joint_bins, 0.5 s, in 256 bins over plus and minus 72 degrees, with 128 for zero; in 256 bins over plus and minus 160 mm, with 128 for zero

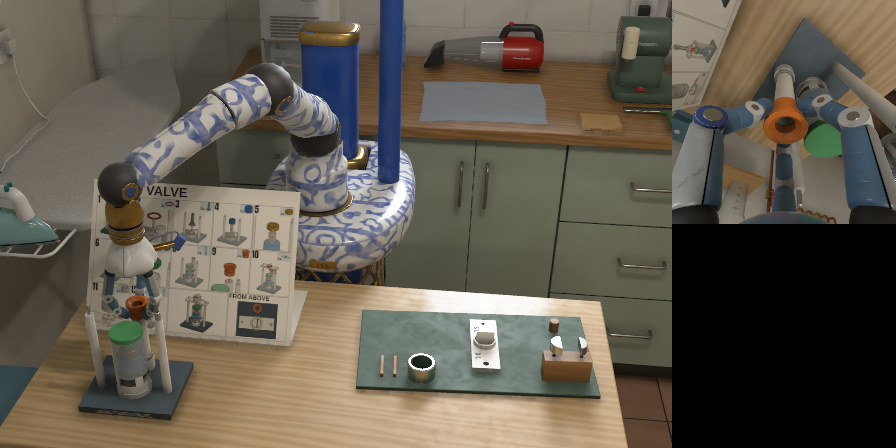R joints 4 48 -39 72 30 69 -48, 571 -245 148, 1 -1 -100, 100 8 1, 25, tips 0 -20 145, 18 11 145, -17 10 146. Torso joints 577. Base. Camera 1836 309 1102, -85 -13 -51, -14 99 -1

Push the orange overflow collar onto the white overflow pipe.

128 130 129 129 129 126 128 18 128 128 128 128 128 128 128 128 128 128 128 128 128
